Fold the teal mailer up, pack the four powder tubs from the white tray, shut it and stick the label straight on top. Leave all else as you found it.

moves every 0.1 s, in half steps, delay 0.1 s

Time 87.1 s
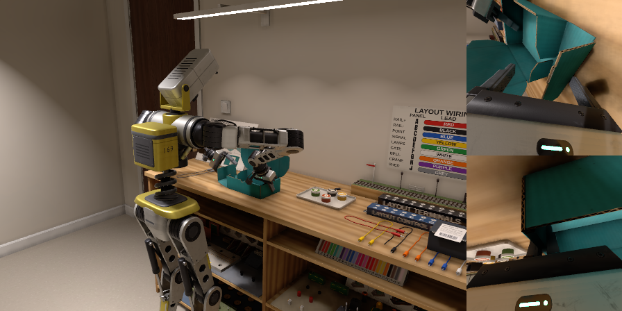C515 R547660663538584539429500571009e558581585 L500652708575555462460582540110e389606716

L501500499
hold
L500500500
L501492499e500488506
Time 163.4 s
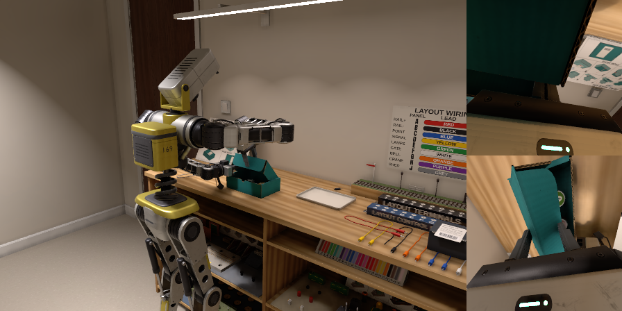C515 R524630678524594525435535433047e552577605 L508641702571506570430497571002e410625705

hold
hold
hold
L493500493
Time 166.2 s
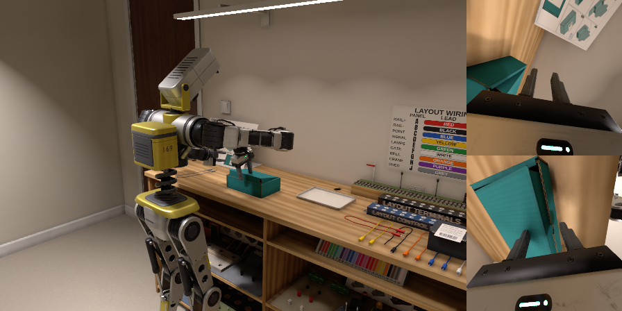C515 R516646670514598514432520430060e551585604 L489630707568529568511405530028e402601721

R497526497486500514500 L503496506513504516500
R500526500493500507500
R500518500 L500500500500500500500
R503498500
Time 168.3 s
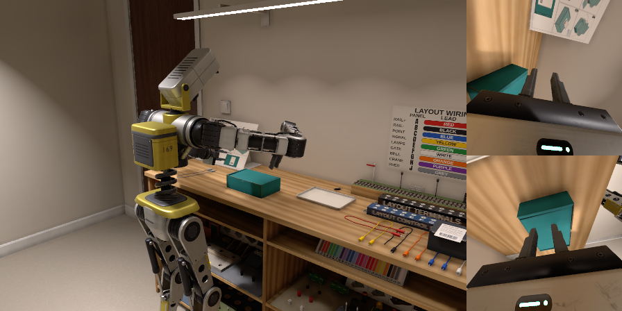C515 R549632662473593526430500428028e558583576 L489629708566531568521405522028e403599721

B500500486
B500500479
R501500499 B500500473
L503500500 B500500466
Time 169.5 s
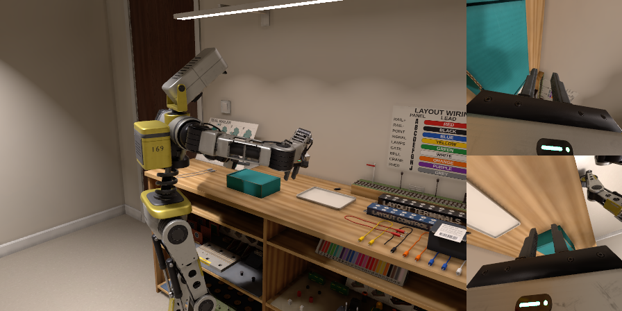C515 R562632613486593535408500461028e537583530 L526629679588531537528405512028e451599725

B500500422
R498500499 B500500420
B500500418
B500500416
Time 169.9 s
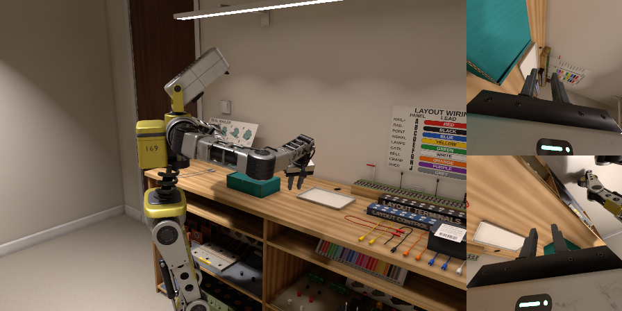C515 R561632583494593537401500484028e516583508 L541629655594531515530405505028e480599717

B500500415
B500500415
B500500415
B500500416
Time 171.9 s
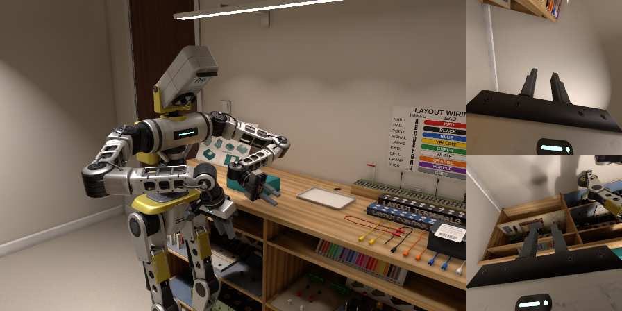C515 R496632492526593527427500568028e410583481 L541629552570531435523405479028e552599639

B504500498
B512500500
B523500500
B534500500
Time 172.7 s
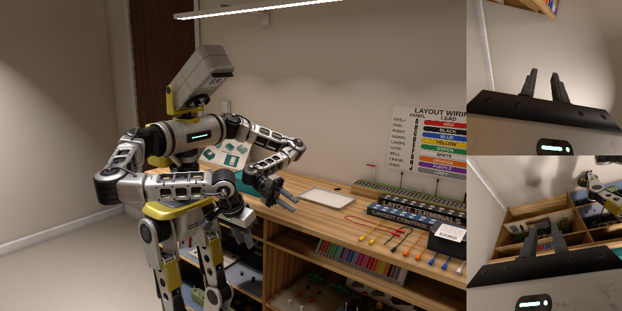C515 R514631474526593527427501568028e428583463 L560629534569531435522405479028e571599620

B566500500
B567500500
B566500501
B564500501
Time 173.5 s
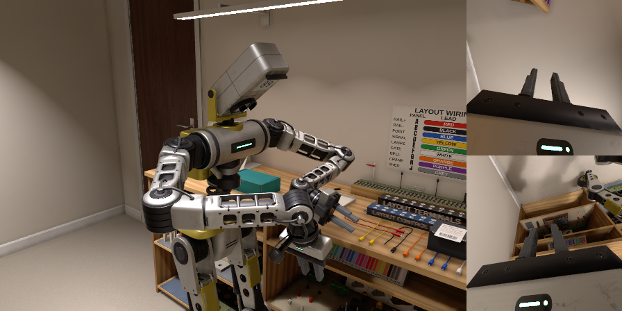C515 R551632439526593527427500568028e463583431 L597629499569531435523405479028e606599588

B524500500
B513500500
hold
hold
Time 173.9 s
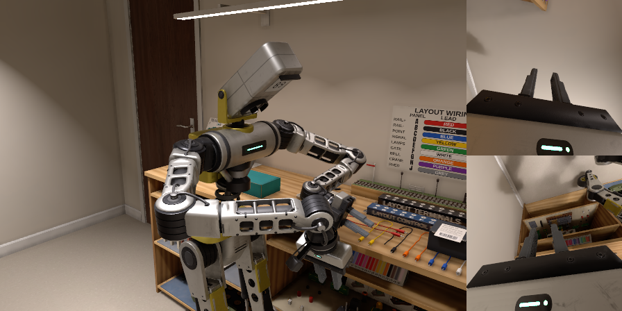C515 R558632433526593527427500568028e472583423 L603629493569531435523405479028e614599580

hold
hold
hold
L541498511500484500500
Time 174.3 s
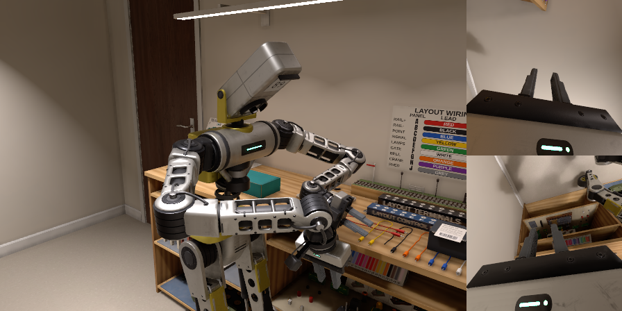C515 R558632433526593527427500568028e471583423 L603629493569531435523405479028e614599580

L581496525500466500500
L598496531500460500500
L597498532500460500500e504488507
L595500531500460500500e504488502
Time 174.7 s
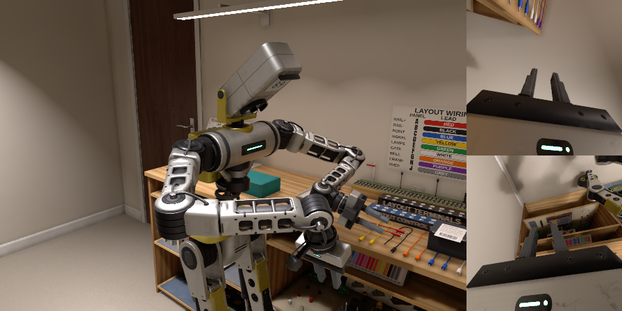C515 R558632433526593527427500568028e471583423 L622628499584531456527405486028e615598583

L595504531500460500500e501494499
L594510532500460500500e500500497
L591514532500460500500e500502492
L591520532500460500500e499504484
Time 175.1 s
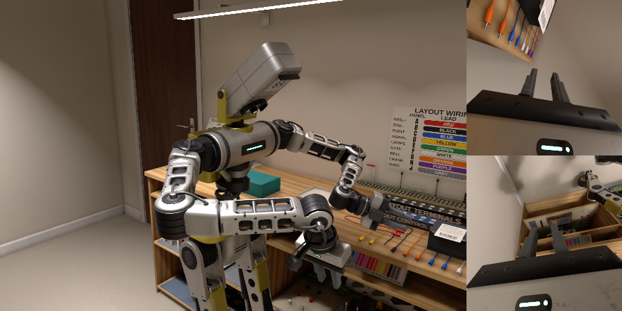C515 R558632433526593527427500568028e471583423 L642630506594531483530405495028e615597582

L590522531500460500500
L590526531500462500500
L583524529500464500500
L550516518500478500500
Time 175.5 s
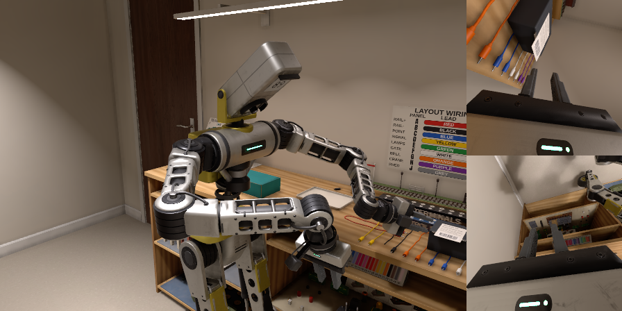C515 R558632433526593527427500568028e471583423 L662635513595531510530405504028e614599577

hold
L500500500
L499498499500500500500
hold
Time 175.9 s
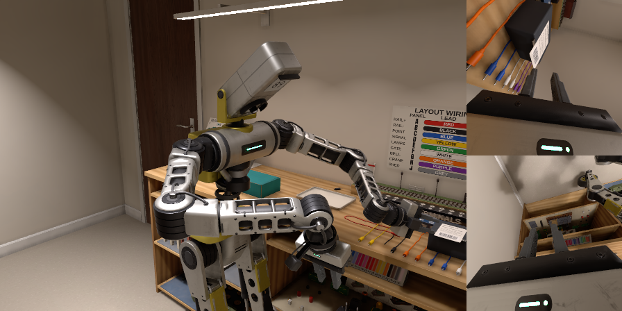C515 R558632433526593527427500568028e471583423 L664636514594531513530405505028e614599576

L503502500501500499500
L515520505502500493500
L528538509503500486497
L534546509503500483500
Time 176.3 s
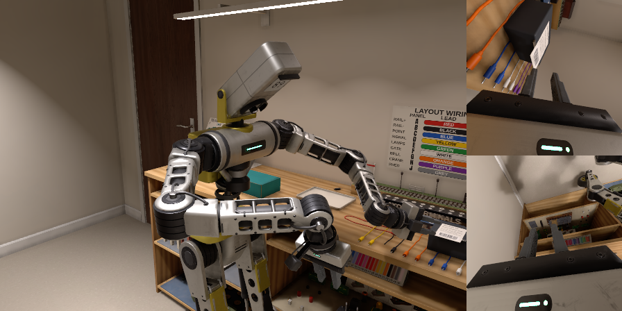C515 R558632433526593527427500568028e471583423 L667640515596525514525403503025e613601575

L534544509503500483500
L532532508502500487500
L530518505502502493500
L523506503500502497500
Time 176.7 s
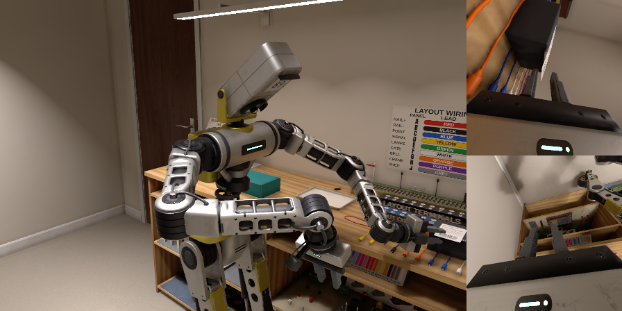C515 R558632433526593527427500568028e471583423 L674647517598516514516401502025e611605572

L516504502
hold
hold
hold
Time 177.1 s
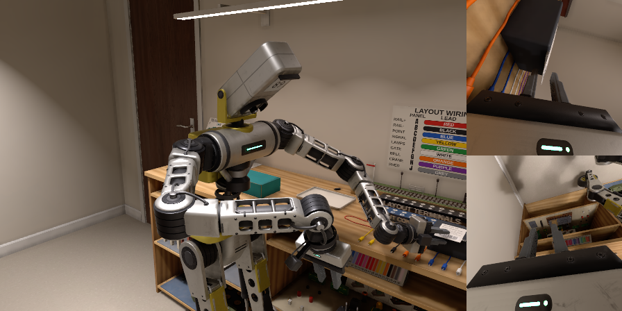C515 R558632433526593527427500568028e471583423 L676647517598516514516401502025e611605572

L500500500500500500475
hold
hold
hold
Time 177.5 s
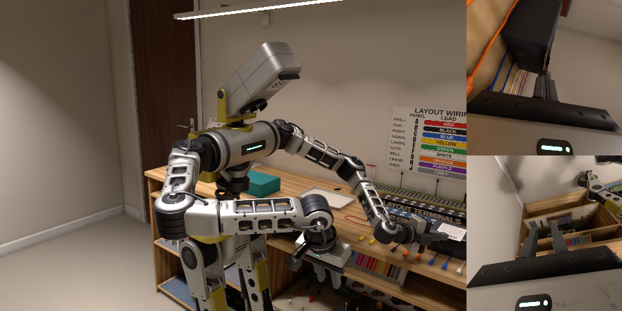C515 R558632433526593527427500568028e471583423 L676647517598515514515401502000e611605572

hold
hold
L479480475497500506500e506486489
L458456452493500510500
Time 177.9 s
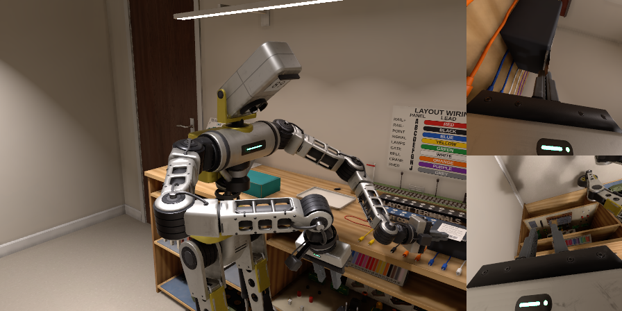C515 R558632433526593527427500568028e471583423 L675646515598516514516401503000e612605571

L451434445490500512500
L458430452488500514500
L462426456487500512500
L460428458487500512500
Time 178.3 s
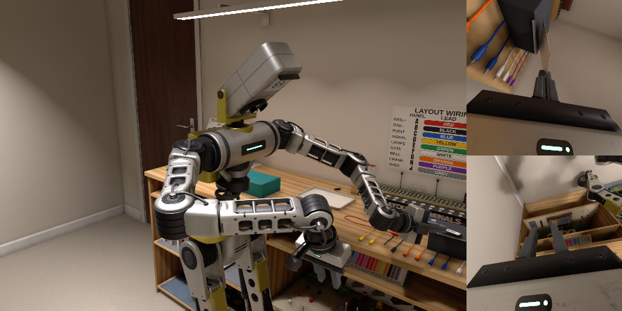C515 R558632433526593527427500568028e471583423 L665631504596526512525404512000e614600568

L455438458487504512500
L447452459488510511500e505480487
L446470463491522508500
L446484466494530505500
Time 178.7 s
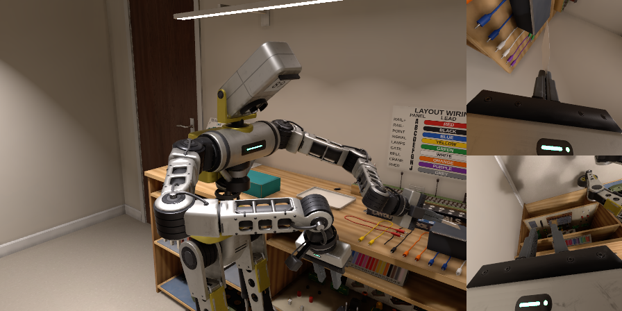C515 R558632433526593527427500568028e471583423 L655621496594534504533407518000e614597565

L444496467498534504500
L439502467498536504500
L437504468497536503500
L434504468496536504500
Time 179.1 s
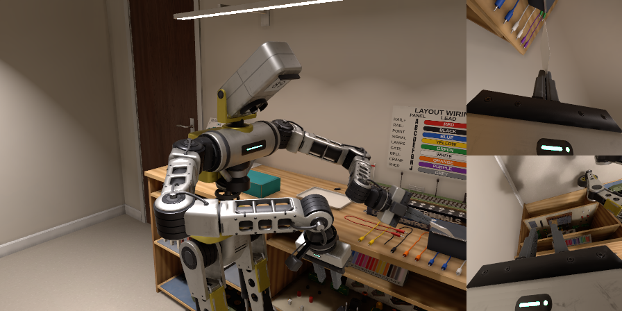C515 R558632433526593527427500568028e471583423 L643620489591537479540409510000e615596569

L434506468497536506500e503496511
L434504468498536504500
L433502467497536503500
L432504468497536503500
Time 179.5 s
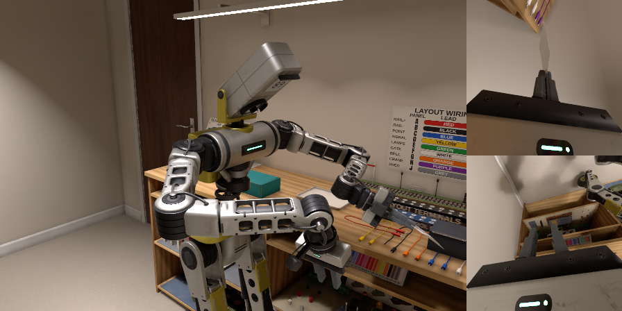C515 R558632433526593527427500568028e471583423 L626621481579539452544410500000e615596572

L433504470497536506500
L433504470497536506500
L433504470498536504500e501496504
L430504470497536503500e501494499
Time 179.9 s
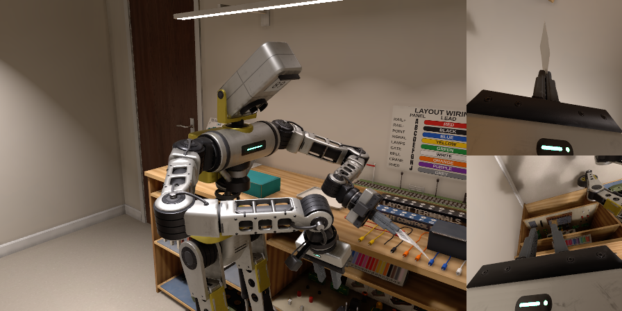C515 R558632433526593527427500568028e471583423 L612622475562540433545412489000e615597573

L430502470496536504500
L429504471497536506500
L430504473498536504500
L430504473498536504500
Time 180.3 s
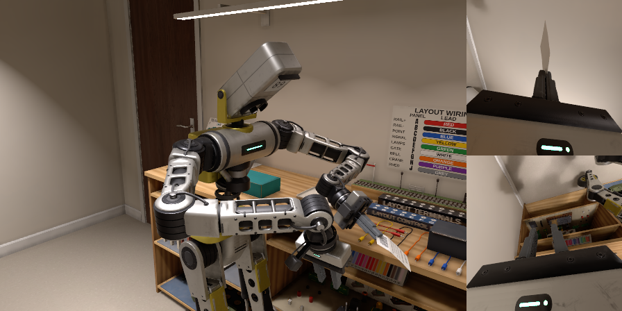C515 R558632433526593527427500568028e471583423 L596623468541540418544412479000e615597573

L430502473497536506500
L429502474496536504500
L429502474497536503500
L434504477498534504500e500492483
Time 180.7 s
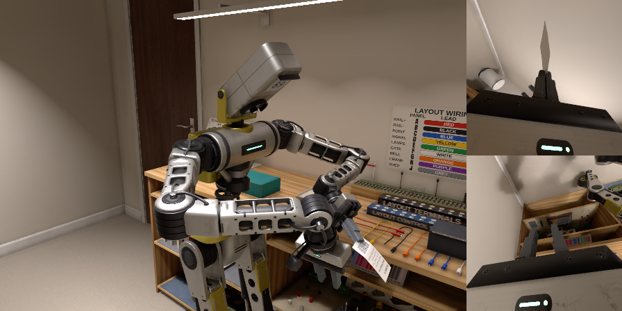C515 R558632433526593527427500568028e471583423 L583623463519539410540413471000e615597571

L459502486498522504500e502490490
L485500495
hold
hold
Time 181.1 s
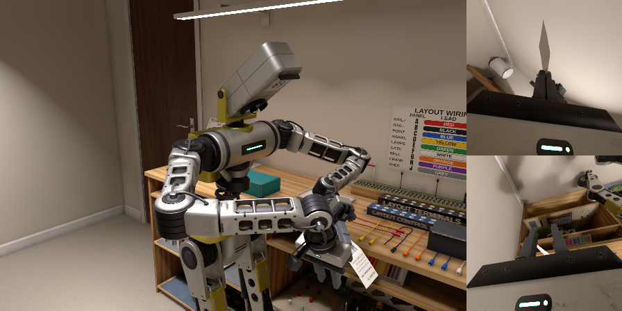C515 R558632433526593527427500568028e471583423 L576623461507539408538414467000e615596569

B499500500
B494500500
B484500500
B473500500
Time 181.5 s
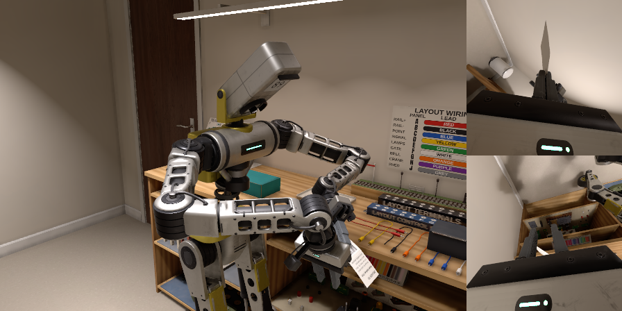C515 R556632435526593527427500568028e469583425 L574624462507539408538414466000e613596571

B462500500
B453500500
B445500500
B440500499
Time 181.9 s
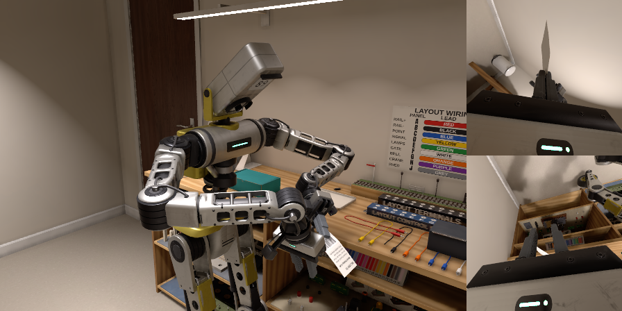C515 R542632448526593527427500568028e455583438 L560624476507539408538414467000e599596584

B436500499
B433500500
B433500500
B435500500
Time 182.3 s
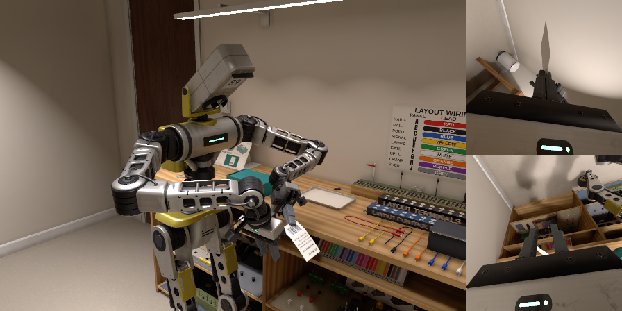C515 R521632468526593527427500568028e434583458 L539623495507539408538414467000e578596604

B439500500
B444500500
B451500499
B460500499
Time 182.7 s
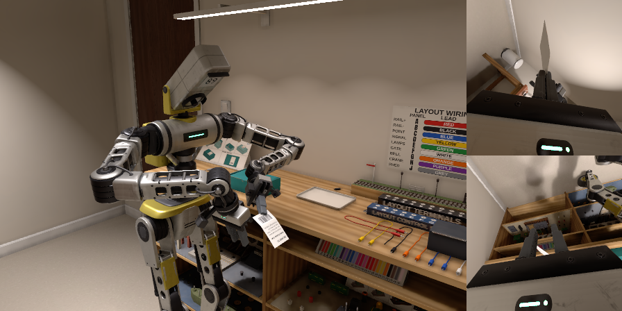C515 R502631485526593527427501569028e416583474 L520623512507538408538414467000e560596620

B470500500
B481500500
B492500500
B499500503
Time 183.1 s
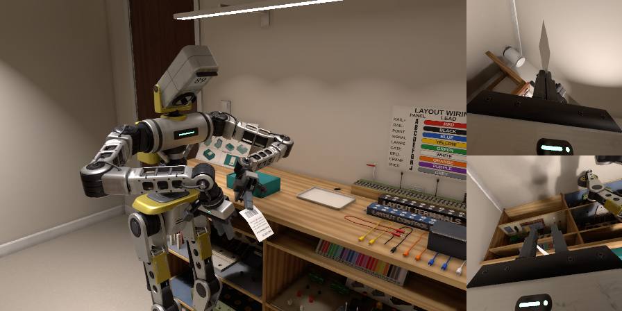C515 R496631491526593527427501569028e410583480 L514623519507538408538414467000e554596626

B501500509
B500500516
B499500523
R501500501 L501500501 B499500530
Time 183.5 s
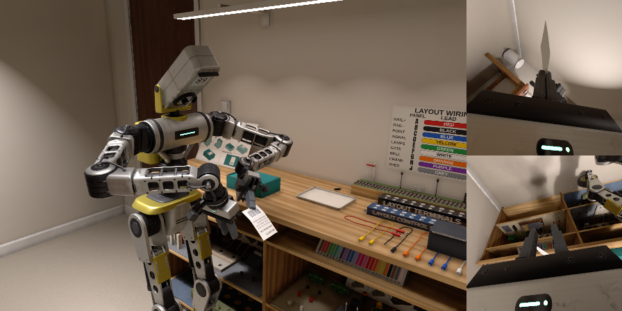C515 R500632493525593528425500566028e413583480 L517623521510539408539414468000e553596629

B500500537
L501500502 B500500543
B500500549
B499500554
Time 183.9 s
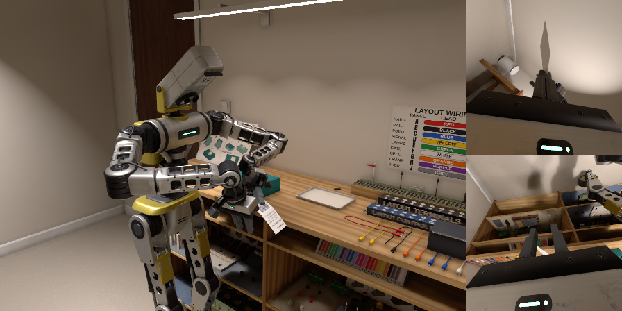C515 R514632503521593531417500555028e431583478 L528623533522539410543414473000e548596646

R501498502 B500500559
L501500502 B500500564
B500500569
B500500573
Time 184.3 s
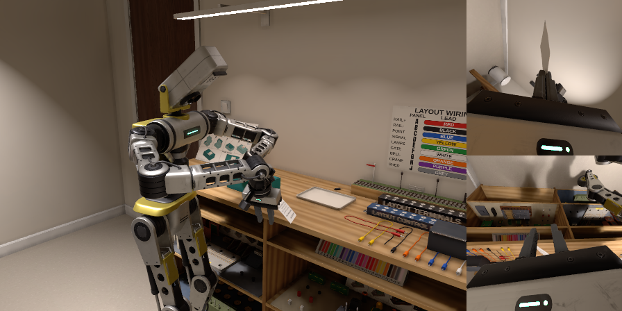C515 R532632520515593535408500538028e455583479 L539623552539539416547414482000e538596667

B500500576
B500500579
B500500581
R500500502 B500500583
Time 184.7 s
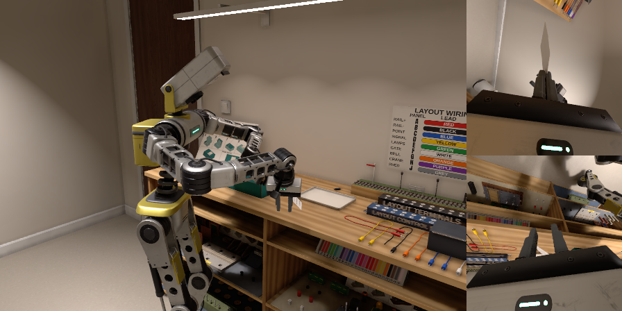C515 R549631545506593537401500516028e484583487 L548623577557539428550414494000e520596689

B500500585
B500500585
B500500585
B500500584
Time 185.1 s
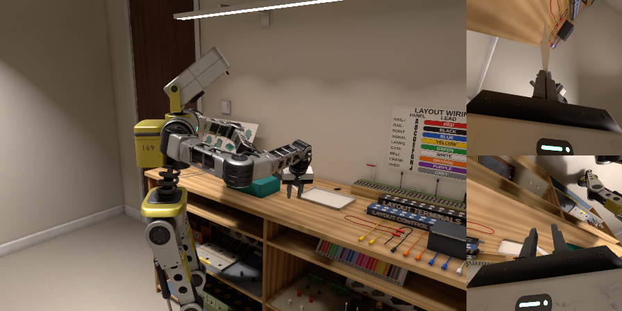C515 R560632575496593537400500490028e512583503 L551623607574539444550414506000e495596708

B500500583
B500500582
B500500580
B500500577
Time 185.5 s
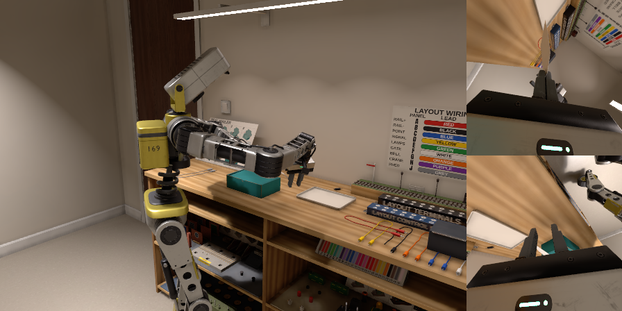C515 R563632607487593535406500466028e534583525 L547623635585539464547414519000e468596719

B500500573
B500500569
R501500498 B500500565
B500500560
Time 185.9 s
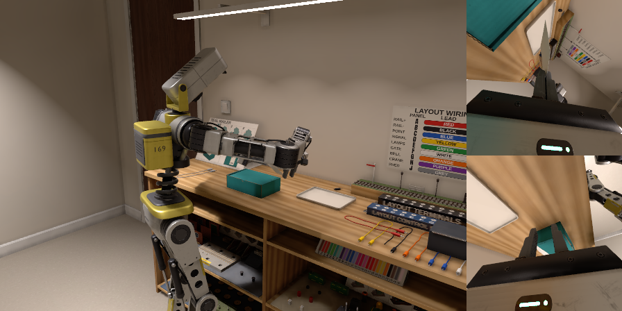C515 R560632633480593532415500447028e548583547 L538623658591539483542414528000e443596723

B500500555
B500500549
L501500498 B500500543
B500500537
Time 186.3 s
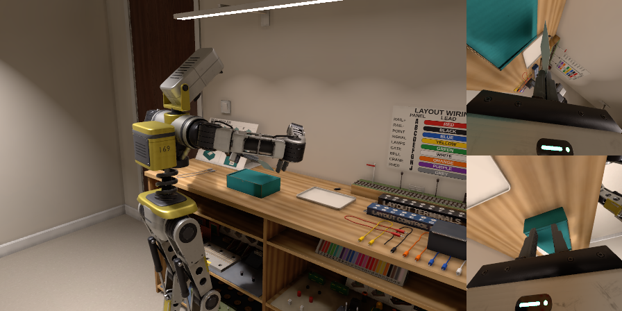C515 R554632652476593529424500435028e555583565 L529623672592539497537414534000e425596723

R500500497 B500500531
B500500524
B500500517
R501500499 L501500499 B500500510
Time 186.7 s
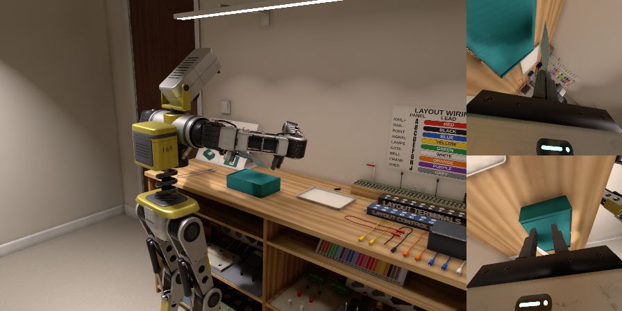C515 R550632660474593527429500429028e558583574 L523623679592539504535414537000e416596722

hold
hold
L497524497
L496544496
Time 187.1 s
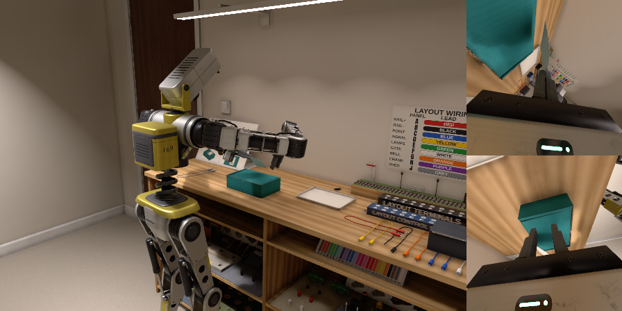C515 R550632661473593527430500429028e558583574 L523625679592539505534414537000e415597721

L496544496
R497500506 L496530496
R479498530501498501500 L493530493
R459498558503498503500 L490536490
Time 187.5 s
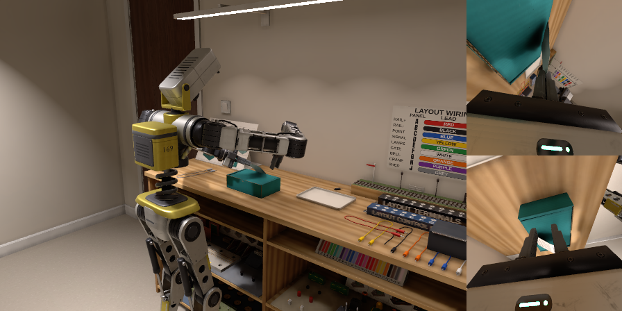C515 R548631663473592527430500428028e558584577 L522633678592539505534414537000e414603719

R446502571504496504500 L489542489
R446508571504496504500 L489542489
R449524562503498503500 L492538491
R452540556501500501500e484516552 L494532494
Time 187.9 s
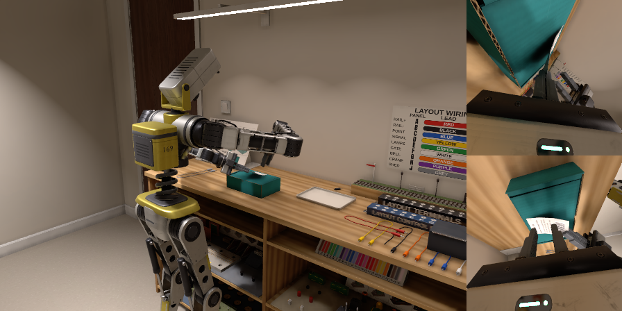C515 R537634678470591528432500427028e556587590 L519642676592539504534414537000e412609716

R456556547 L497526497
R462560538 L497518497
R476552521 L499510499
R493536507
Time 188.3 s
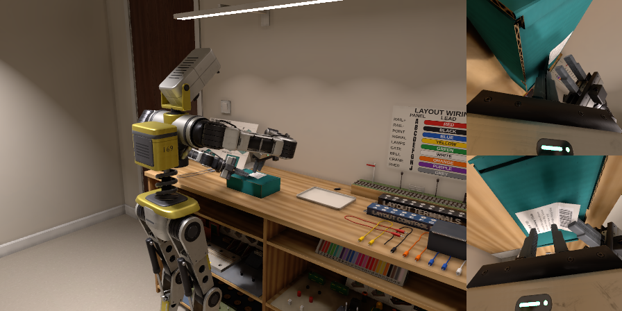C515 R529644686469591528432500427028e553591597 L519646676592538505534414537000e411611715

R500524500
R500518500
R500516500
hold
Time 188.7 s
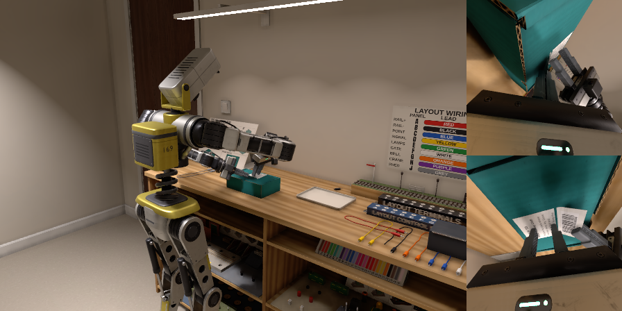C515 R529648686470591530432501427027e551593598 L519646675592538505534413537000e411612715

hold
L499498501500500500512
L497492500
L487486501
L470482498e479482513
